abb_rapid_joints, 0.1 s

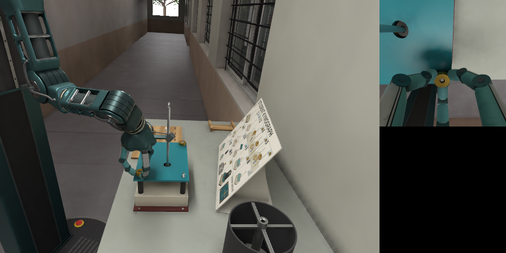R joints 11 5 93 40 -96 93, 414 5 134, 1 -1 -100, -16 -99 1, 21, tips 0 -19 152, 16 9 152, -16 9 152. Torso joints 809. Base. Camera 720 -520 586, -26 86 -44, 95 32 6
MoveAbsJ [11.2,4.6,92.9,40.0,-96.4,92.9], vmax, fine, tool0;
g_MoveTo 21.3;
Set_thumb [0.0,-19.4,152.5];
Set_index [16.0,9.2,152.5];
Set_middle [-16.4,9.5,152.3];
Set_torso [808.9];
Set_base [0.0,0.0,0.0];

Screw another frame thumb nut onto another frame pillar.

MoveAbsJ [11.0,2.3,95.5,39.0,-89.9,101.3], vmax, fine, tool0;
g_MoveTo 6.8;
Set_thumb [0.0,-10.2,148.6];
Set_index [8.1,2.3,147.6];
Set_middle [-7.3,0.4,147.4];
